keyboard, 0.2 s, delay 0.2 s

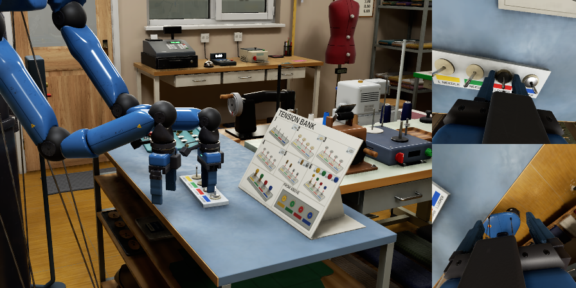R -139 550 1342, 0 100 0, -28 0 -96, 94. L -17 620 1574, 0 100 0, 35 0 -94, 40. Base. Camera 652, 0 29 96, 100 -1 0

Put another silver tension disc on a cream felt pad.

L> r9
